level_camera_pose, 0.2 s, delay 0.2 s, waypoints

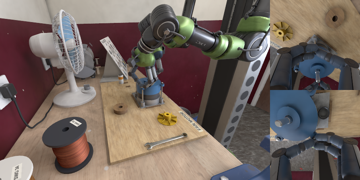R 88 211 577, 2 100 -3, -30 4 95, 0, tips 0 -9 128, 12 10 130, -12 4 129. L 22 211 459, -3 100 2, -78 -3 62, 0, tips 0 11 128, 12 -3 130, -12 -8 131. Base. Camera 322, -2 44 90, 100 3 0
R522553394502600497470504595000t500500500i500500500m500500500 L505553365497600502422497562000t500500500i500500500m500500500 B500500500

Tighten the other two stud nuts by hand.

R522553393500600495512505599001 L505553366498600504455495589001
